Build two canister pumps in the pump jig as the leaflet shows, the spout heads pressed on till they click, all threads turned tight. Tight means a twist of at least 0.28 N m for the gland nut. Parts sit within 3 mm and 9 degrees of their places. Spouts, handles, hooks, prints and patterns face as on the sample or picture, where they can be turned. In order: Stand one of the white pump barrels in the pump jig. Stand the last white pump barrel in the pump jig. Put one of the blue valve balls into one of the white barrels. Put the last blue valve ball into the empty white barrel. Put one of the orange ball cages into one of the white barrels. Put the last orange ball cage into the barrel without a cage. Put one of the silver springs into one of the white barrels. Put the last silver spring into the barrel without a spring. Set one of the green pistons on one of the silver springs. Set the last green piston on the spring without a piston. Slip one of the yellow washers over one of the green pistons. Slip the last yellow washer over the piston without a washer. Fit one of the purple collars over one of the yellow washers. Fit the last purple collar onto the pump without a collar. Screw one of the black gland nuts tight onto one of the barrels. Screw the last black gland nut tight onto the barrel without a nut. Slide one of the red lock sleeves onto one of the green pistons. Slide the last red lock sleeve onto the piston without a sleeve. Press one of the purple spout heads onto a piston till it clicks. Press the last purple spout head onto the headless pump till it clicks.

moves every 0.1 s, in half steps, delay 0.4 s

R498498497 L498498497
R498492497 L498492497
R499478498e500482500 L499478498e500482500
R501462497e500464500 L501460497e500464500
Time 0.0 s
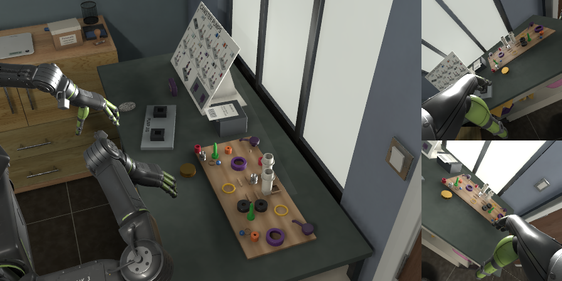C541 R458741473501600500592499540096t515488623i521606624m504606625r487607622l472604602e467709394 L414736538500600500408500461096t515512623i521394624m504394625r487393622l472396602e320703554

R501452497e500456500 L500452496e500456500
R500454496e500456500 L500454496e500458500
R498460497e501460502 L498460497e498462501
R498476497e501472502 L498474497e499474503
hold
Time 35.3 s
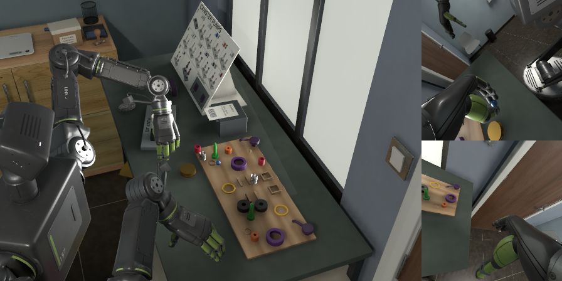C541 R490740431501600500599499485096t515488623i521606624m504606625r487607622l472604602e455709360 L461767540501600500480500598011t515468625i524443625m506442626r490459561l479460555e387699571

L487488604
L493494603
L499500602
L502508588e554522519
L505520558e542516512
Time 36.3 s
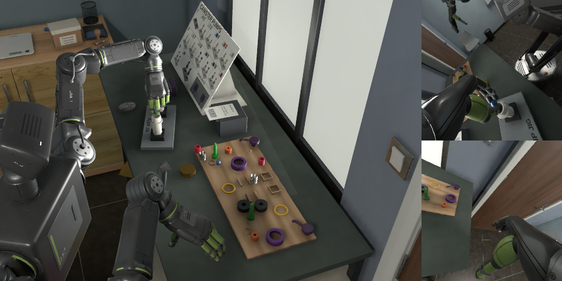C541 R490741431501600500599499485096t515488623i521606624m504606625r487607622l472604602e455709360 L451763595501600499481501598011t515468625i524443625m506442626r490459561l479460555e391709575

L501502494
L502506492t501496499i499501500
Lt500499500i500501500m500501500
Lt500501500i500499500m500499500
Lt500503500i500497500m500496500
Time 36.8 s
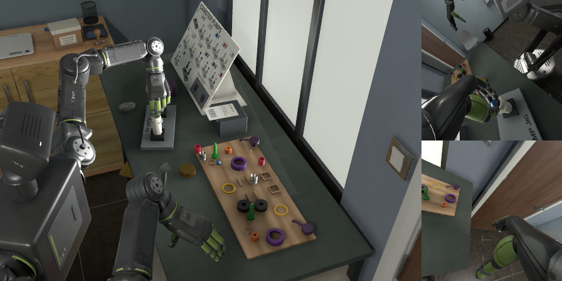C541 R490741431501600500599499485096t515488623i521606624m504606625r487607622l472604602e455709359 L451765596500600500481500598011t515468625i524443625m506442626r490459561l479460555e393710576

Lt500505500i500495500m500494500
Lt500505500i500493500m500492500r500500502l500500502
Lt500501500m500495500
Lr500500502
Lr500500502l500500502
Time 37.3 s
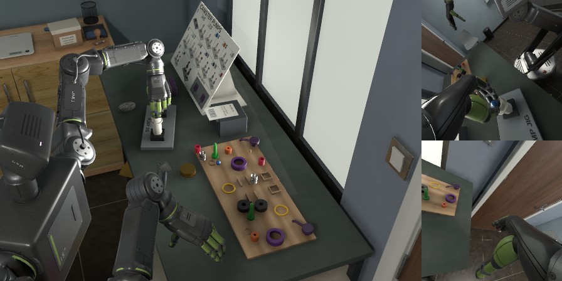C541 R490741431501600500599499485096t515488623i521606624m504606625r487607622l472604602e455709359 L452766595500600500481500598014t515470625i524441625m506441626r490459561l479460555e392710576

L498494497r500500502
L498490497l500501501
Lr500501501
Ll500501501
Lr500500501
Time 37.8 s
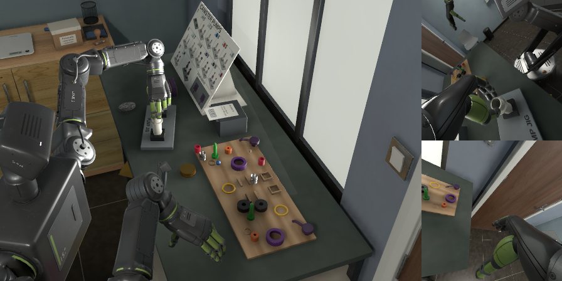C541 R490741431501600500599499485096t515488623i521606624m504606625r487607622l472604602e455709359 L452766595500600500481500598024t515473625i524435625m506434626r490459564l478460558e392710576

Ll501500501
L499496498
R499488498e502488503 L499486498e503492501
R499472498e502472503 L499470498e503476501
R499458498e502460503 L501458497e503462501
R498452497e502454503 L501452497e503458501
R498456497e502456503 L499454498e503458501
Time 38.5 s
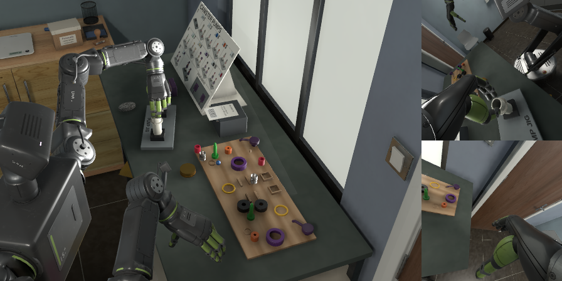C541 R490741431501600500599499485096t515488623i521606624m504606625r487607622l472604602e455709359 L452765595500600500481500598024t515473625i524435625m506434626r490460566l479461560e392710576

R499466498e501464502 L499464498e503464501
R499484498e502482503 L499484498e503482501
hold
L496498498
L496496498
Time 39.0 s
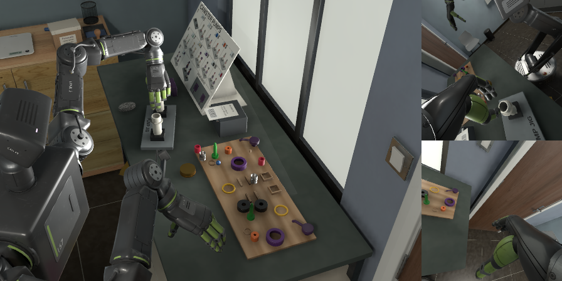C541 R490730431501600500599499485096t515488623i521606624m504606625r487607622l472604602e455699360 L452754595500600500481500598024t515473625i524435625m506434626r490460566l479461560e392700576

hold
hold
Le500514504
Le494528506
Le495536508
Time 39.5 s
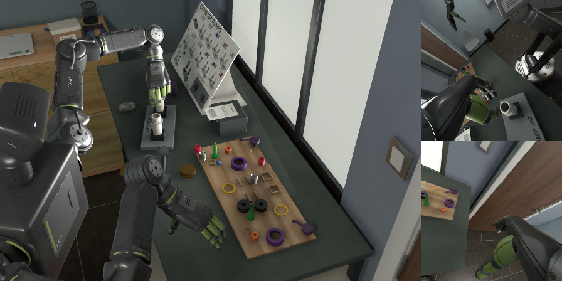C541 R490728431501600500599499485096t515488623i521606624m504606625r487607622l472604602e455697359 L452753595500600500481500598024t515473625i524435625m506434626r490460566l479461560e392697576

Le498536508
Le500536507
Le501532506
Le504536507
Le503536505
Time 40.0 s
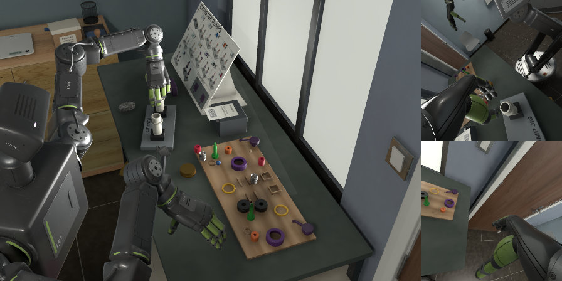C541 R490728431501600500599499485096t515488623i521606624m504606625r487607622l472604602e455697359 L452753595500600500481500598024t515473625i524435625m506434626r490460566l479461560e391702577

Le505532504
Le507530503
hold
L498498497
hold
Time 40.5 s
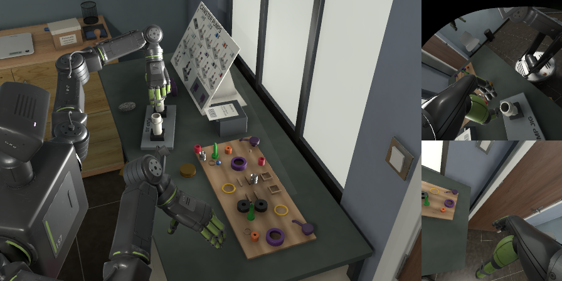C541 R490728431501600500599499485096t515488623i521606624m504606625r487607622l472604602e455696359 L452752595500600500481500598024t515473625i524434625m506434626r490460566l479461560e391712578

hold
hold
L518488487500506500500t500502500i500498500m500498500
L539480471500512500500
L562488455500520500500
